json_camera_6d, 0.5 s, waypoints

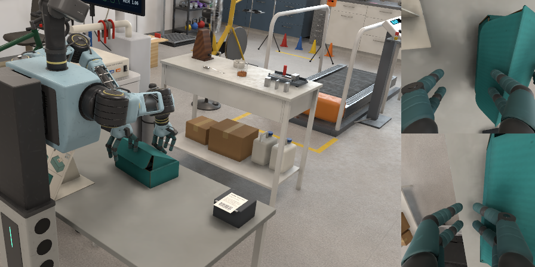R -159 67 1978, 5 85 52, -70 40 -59, 16, tips 18 -17 131, 19 16 131, -19 16 131, -19 -17 131. L -313 74 1804, 0 88 48, 70 -34 63, 81, tips 19 47 131, 19 -50 131, -19 -50 132, -19 46 131. Base. Camera 968, 7 -91 -41
{"right": {"position": [-0.159, 0.067, 1.978], "rotation": [0.712, 0.336, -0.617, -0.701, 0.400, -0.591], "gripper": 0.016, "thumb": [0.018, -0.017, 0.131], "index": [0.019, 0.016, 0.131], "middle": [-0.019, 0.016, 0.131], "ring": [-0.019, -0.017, 0.131]}, "left": {"position": [-0.313, 0.074, 1.804], "rotation": [-0.715, -0.332, 0.615, 0.699, -0.345, 0.626], "gripper": 0.081, "thumb": [0.019, 0.047, 0.131], "index": [0.019, -0.050, 0.131], "middle": [-0.019, -0.050, 0.132], "ring": [-0.019, 0.046, 0.131]}, "base": [0.000, 0.000, 0.000]}

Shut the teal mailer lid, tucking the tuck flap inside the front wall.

{"right": {"position": [-0.159, 0.068, 1.980], "rotation": [0.705, 0.349, -0.617, -0.707, 0.404, -0.580], "gripper": 0.021, "thumb": [0.018, -0.017, 0.131], "index": [0.019, 0.019, 0.132], "middle": [-0.019, 0.021, 0.132], "ring": [-0.019, -0.017, 0.132]}, "left": {"position": [-0.318, 0.114, 1.822], "rotation": [-0.716, -0.332, 0.614, 0.698, -0.346, 0.627], "gripper": 0.088, "thumb": [0.019, 0.055, 0.131], "index": [0.019, -0.050, 0.131], "middle": [-0.019, -0.051, 0.132], "ring": [-0.019, 0.056, 0.131]}, "base": [0.000, 0.000, 0.000]}
